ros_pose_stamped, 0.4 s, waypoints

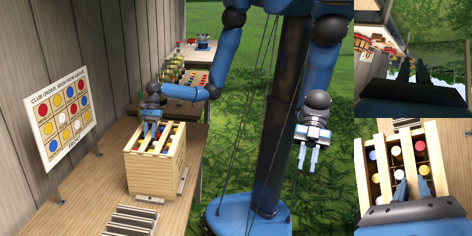R 548 -280 269, 37 29 -88, 63 -78 0, 27. L 443 391 434, 71 34 -62, -43 90 0, 20. Base. Camera 1102 624 922, -55 -69 -47, -78 63 -2
right_pose: {position: {x: 0.5482, y: -0.2802, z: 0.2695}, orientation: {x: -0.915, y: -0.322, z: -0.228, w: 0.080}}
right_gripper: {position: 0.0273}
left_pose: {position: {x: 0.4432, y: 0.3908, z: 0.4336}, orientation: {x: -0.202, y: 0.878, z: 0.094, w: 0.424}}
left_gripper: {position: 0.0200}
base: {forward: 0.0000, left: 0.0000, turn_left: 0.000}

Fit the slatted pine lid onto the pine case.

right_pose: {position: {x: 0.5468, y: -0.2806, z: 0.2626}, orientation: {x: -0.914, y: -0.321, z: -0.234, w: 0.083}}
right_gripper: {position: 0.0423}
left_pose: {position: {x: 0.4433, y: 0.3909, z: 0.4336}, orientation: {x: -0.202, y: 0.878, z: 0.094, w: 0.424}}
base: {forward: 0.0000, left: -0.0001, turn_left: 0.000}
